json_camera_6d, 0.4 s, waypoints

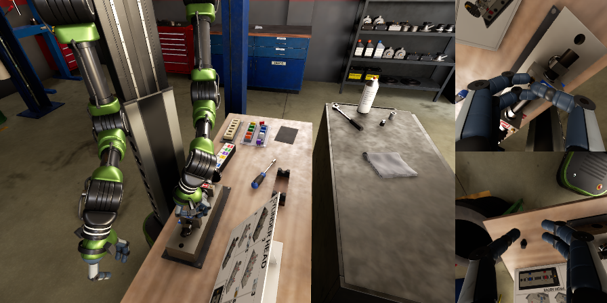R -323 324 664, 3 78 62, 38 -59 72, 35, tips 0 -27 146, 12 25 147, -12 25 147. L -108 223 815, 17 75 64, -95 29 -9, 0, tips 0 8 127, 12 -10 131, -12 2 126. Base. Camera 1599, -2 -79 -62
{"right": {"position": [-0.323, 0.324, 0.664], "rotation": [-0.926, -0.213, 0.312, 0.377, -0.585, 0.718], "gripper": 0.035, "thumb": [0.000, -0.027, 0.146], "index": [0.012, 0.025, 0.147], "middle": [-0.012, 0.025, 0.147]}, "left": {"position": [-0.108, 0.223, 0.815], "rotation": [0.261, 0.597, -0.758, -0.951, 0.294, -0.095], "gripper": 0.000, "thumb": [0.000, 0.008, 0.127], "index": [0.012, -0.010, 0.131], "middle": [-0.012, 0.002, 0.126]}, "base": [0.000, 0.000, 0.000]}

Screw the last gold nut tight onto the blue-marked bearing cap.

{"right": {"position": [-0.322, 0.323, 0.664], "rotation": [-0.926, -0.213, 0.312, 0.377, -0.585, 0.718], "gripper": 0.035, "thumb": [0.000, -0.027, 0.146], "index": [0.012, 0.025, 0.147], "middle": [-0.012, 0.025, 0.147]}, "left": {"position": [-0.101, 0.226, 0.814], "rotation": [-0.725, 0.445, -0.525, -0.672, -0.294, 0.679], "gripper": 0.000, "thumb": [0.000, -0.009, 0.114], "index": [0.012, 0.009, 0.119], "middle": [-0.012, 0.008, 0.121]}, "base": [0.000, 0.000, 0.000]}
